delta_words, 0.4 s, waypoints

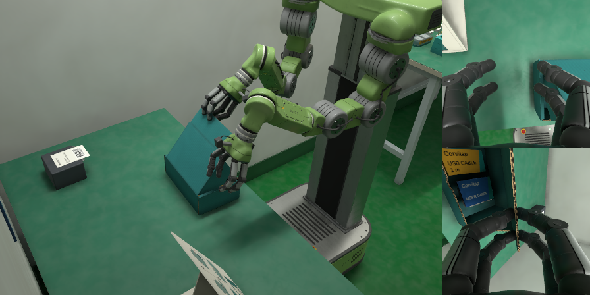R -31 790 1176, -67 64 -36, -57 -77 -30, 0, tips 18 -7 145, 18 5 146, -18 7 146, -18 -6 145. L 7 848 926, -42 88 -23, -48 0 88, 55, tips 18 35 147, 18 -36 146, -18 -36 147, -18 36 147. Base. Camera 1830, 1 62 79, 100 -1 0

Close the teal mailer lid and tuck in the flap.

R left 1 tipaway 0t500526484i500464473m500462472r500535475 L left 84 down 23 away 14 tipaway 3 ccw 1 open 1t501500500i500500500m500500500r500500500 B500500500
